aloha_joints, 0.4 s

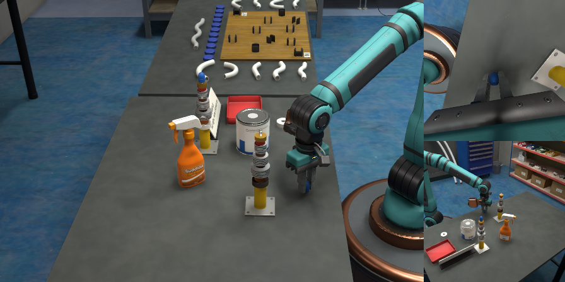R joints -25 -7 121 0 66 92, 510 210 28, 0 0 -100, 92 40 0, 18. Camera 939 1421 967, -12 -84 -53, -99 17 -4
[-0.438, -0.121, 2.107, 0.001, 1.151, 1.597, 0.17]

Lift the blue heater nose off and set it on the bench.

[-0.438, -0.112, 2.127, 0.000, 1.123, 1.597, 0.44]
